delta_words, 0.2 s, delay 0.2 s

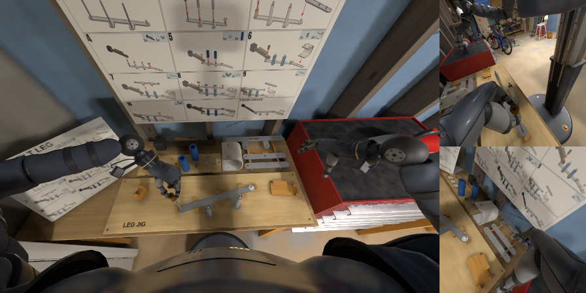R 344 471 276, -9 100 -1, -46 -3 89, 96, tips 15 -12 123, 21 106 124, 4 106 125, -13 107 122, -28 104 102. L -175 534 172, -1 91 -42, -100 3 9, 7, tips 15 -31 124, 15 -61 125, 7 -45 63, -10 -43 56, -22 -42 51. Base. Camera 720, 0 80 59, 100 0 0

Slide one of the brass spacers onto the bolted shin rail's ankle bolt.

R right 0t500500500i500500500m500500500r500500500l500500500 L down 8 close 7t502484495i503515495m500500500r500500500l500500500 B500500500
